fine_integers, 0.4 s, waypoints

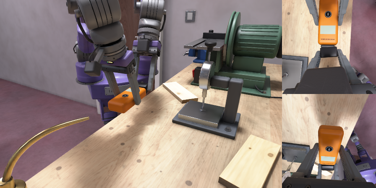R 608 -153 116, -22 27 -94, -76 -65 -1, 51. L 546 -85 118, 31 -28 -91, -69 -72 -1, 42. Camera 1059 -289 328, -86 33 -39, 37 93 -2
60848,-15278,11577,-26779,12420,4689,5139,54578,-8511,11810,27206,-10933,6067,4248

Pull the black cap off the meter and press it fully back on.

60793,-15237,11695,-26768,12399,4765,4141,55305,-8291,11629,26991,-11018,6343,3250
